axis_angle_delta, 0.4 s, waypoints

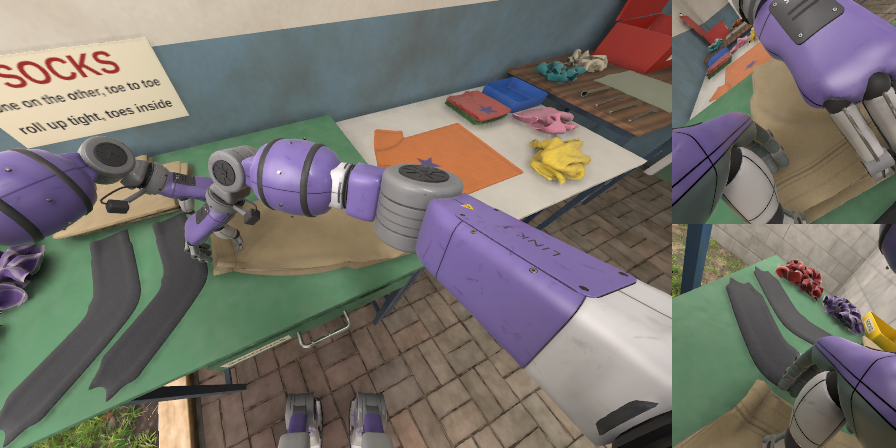R 397 256 859, 0 0 -100, -37 93 0, 52, tips 15 14 124, 21 80 125, 4 81 125, -12 81 122. L 498 303 855, -1 0 -100, -39 92 0, 53, tips 15 -13 124, 21 -80 125, 4 -80 125, -12 -81 122. Base. Head 0 55. Camera 156 0 1310, 57 0 -82, 0 -100 0

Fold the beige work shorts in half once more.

right position: 0.0 0.1 -1.9; rotation: 0.55 -0.76 -0.35 0.1; gripper: 5.1; thumb: 0.0 0.0 0.0; index: 0.0 0.0 0.0; middle: 0.0 0.0 0.0; ring: 0.0 0.1 0.0
left position: 0.0 0.0 -1.5; rotation: 0.19 -0.98 -0.11 0.1; gripper: 5.2; thumb: 0.0 0.0 0.0; index: 0.0 0.0 0.0; middle: 0.0 0.0 0.0; ring: 0.0 0.0 0.0
base: 0.0 0.0 0.0
